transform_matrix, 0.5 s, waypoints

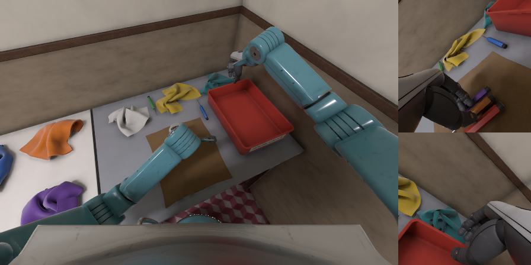R 669 -139 153, 8 1 -100, 98 17 8, 23, tips 15 28 124, 21 66 126, 4 66 125. L 433 69 30, 0 0 -100, -91 -41 0, 12, tips 15 -32 125, 21 -59 126, 4 -60 126. Base. Head 0 57. Camera 143 0 555, 54 0 -84, 0 -100 0
right matrix: -0.174 0.981 0.082 0.669 0.985 0.173 0.012 -0.139 -0.002 0.083 -0.997 0.153; gripper: 0.023; thumb: 0.015 0.028 0.124; index: 0.021 0.066 0.126; middle: 0.004 0.066 0.125
left matrix: 0.407 -0.913 0.004 0.433 -0.913 -0.407 -0.001 0.069 0.003 -0.003 -1.000 0.030; gripper: 0.012; thumb: 0.015 -0.032 0.125; index: 0.021 -0.059 0.126; middle: 0.004 -0.060 0.126
base: 0.000 0.000 0.000
head: -0.001 1.000

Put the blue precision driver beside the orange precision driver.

right thumb: 0.015 0.029 0.124; middle: 0.004 0.065 0.125
left gripper: 0.018; thumb: 0.015 -0.029 0.124; index: 0.021 -0.063 0.125; middle: 0.004 -0.064 0.126
